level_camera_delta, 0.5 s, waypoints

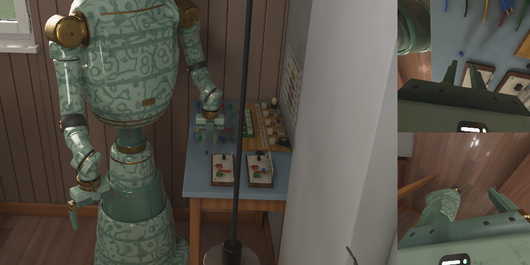R -310 910 1145, 0 100 0, -78 0 -62, 110. L 60 914 1640, 0 100 -1, 100 0 -4, 30. Base. Camera 972, 1 47 88, 100 -2 0

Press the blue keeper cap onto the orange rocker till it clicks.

R500500500 L490504510501499501500 B500500500
